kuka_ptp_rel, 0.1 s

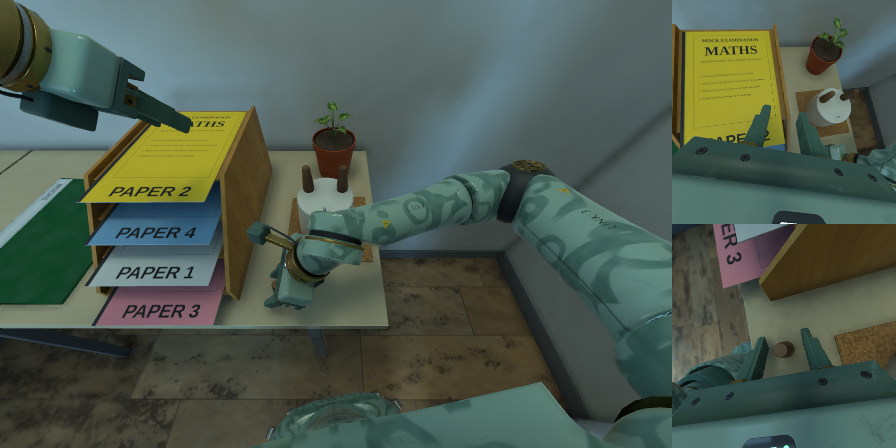R joints 87 21 -93 123 -143 70 8, 388 77 37, 9 56 -82, 98 -19 -2, 47. L joints 137 55 -95 123 -114 81 22, 533 163 302, 57 -28 -77, -47 -88 -2, 37. Torso joints 192. Base. Head -10 53. Camera 208 -12 455, 60 -10 -80, -17 -99 0

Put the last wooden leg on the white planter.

R: PTP_REL {A1 -0.15, A2 -0.16, A3 -0.06, A4 -0.42, A5 0.01, A6 -0.20, A7 -0.16}
